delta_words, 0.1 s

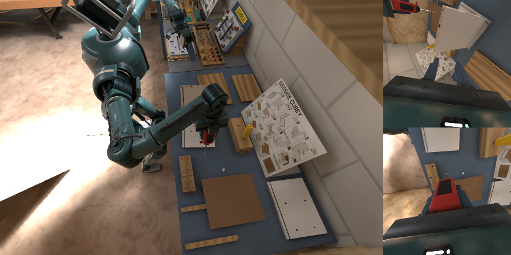R 69 588 337, 0 100 -2, 98 0 20, 42. L 13 574 785, 38 59 -72, -13 80 59, 39. Base. Camera 1712, 1 85 53, 100 -1 0

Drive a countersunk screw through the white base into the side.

R up 1 tipaway 0 close 21 L right 10 near 38 tipaway 13 cw 4 tipleft 5 B500500500
